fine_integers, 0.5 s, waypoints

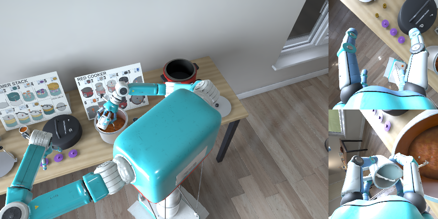R 445 72 219, 2 75 -66, -58 -53 -62, 46, tips 0 -25 123, 26 0 122, 0 35 122, -39 0 122. L 424 406 326, 40 13 -91, 82 -49 29, 126, tips 0 73 123, 73 0 123, 0 -73 123, -73 0 123. Base. Camera -342 372 1356, 42 -42 -80, -71 -70 -1
44539,7187,21876,-22024,7067,2949,4585,0,-2467,12253,2590,0,12203,0,3458,12242,-3943,0,12230,42403,40622,32648,25568,15254,6364,12610,0,7272,12312,7280,0,12308,0,-7279,12309,-7280,0,12308,0,0,0

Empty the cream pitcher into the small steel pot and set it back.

44727,6548,22122,-19687,6628,4396,3107,0,-260,11203,-210,400,10803,-200,-341,10247,-280,300,10552,42372,40590,32631,25567,15252,6366,12610,0,7274,12311,7282,0,12307,0,-7282,12307,-7282,0,12307,4,5,-11
